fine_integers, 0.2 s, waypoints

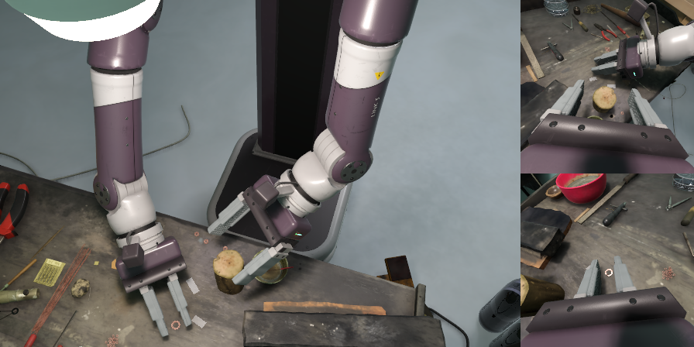R 630 -3 23, 58 55 -60, 69 -73 0, 26. L 528 59 106, 55 -55 -63, -71 -71 0, 80. Camera 824 207 791, -54 -18 -82, -32 95 -1
62952,-257,2257,-23612,-9404,-11855,2648,52778,5881,10610,23720,-9838,11351,8000

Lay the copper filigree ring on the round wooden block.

62972,-274,2031,-23609,-9407,-11859,2348,52772,5879,10604,23720,-9842,11352,8000
